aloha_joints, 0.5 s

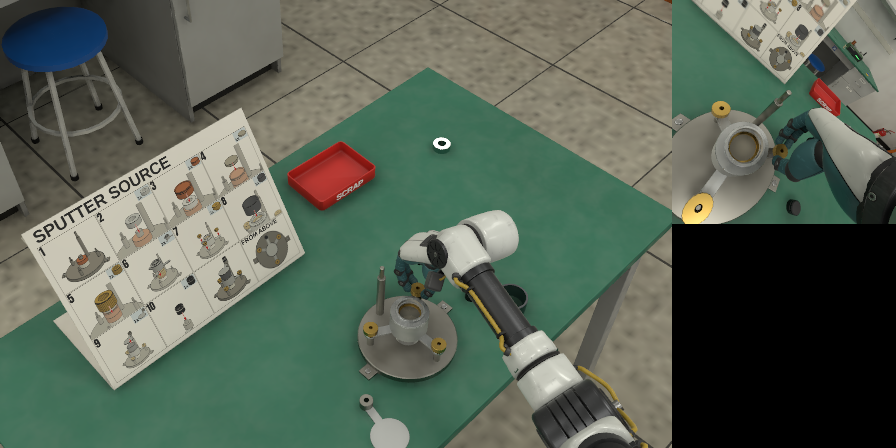R joints 34 33 64 40 -66 -21, 570 -493 66, -1 0 -100, 100 8 -1, 16, tips 16 31 124, 24 62 125, 5 63 125, -10 40 61, -21 39 55. Torso joints 392. Base. Camera 38 185 1166, 49 -45 -74, -68 -73 -1
[0.592, 0.584, 1.113, 0.696, -1.146, -0.358, 0.17, 0.016, 0.031, 0.124, 0.024, 0.062, 0.125, 0.005, 0.063, 0.125, -0.010, 0.040, 0.061, -0.021, 0.039, 0.055, 0.392, 0.000, 0.000, 0.000]

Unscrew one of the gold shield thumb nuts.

[0.754, 0.609, 0.881, 0.912, -1.262, -0.850, 0.01, 0.016, 0.046, 0.119, 0.023, 0.054, 0.123, 0.005, 0.054, 0.122, -0.010, 0.041, 0.057, -0.021, 0.040, 0.052, 0.392, 0.000, 0.000, 0.000]
